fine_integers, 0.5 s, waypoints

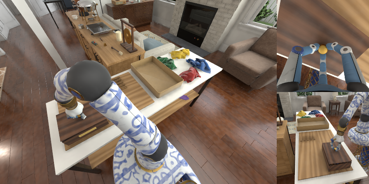R 484 246 125, 18 8 -98, -1 -100 -8, 20, tips 0 -18 145, 16 9 146, -15 9 146. Base. Camera 5 109 755, 53 -35 -77, -55 -83 0
48399,24605,12487,-30491,236,-2746,2021,0,-1840,14515,1567,912,14575,-1517,929,14626,0,0,0

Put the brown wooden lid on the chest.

48302,24481,11848,-30716,226,-2314,2560,0,1190,12559,-2182,-1232,11209,2285,-1278,11181,1,14,1
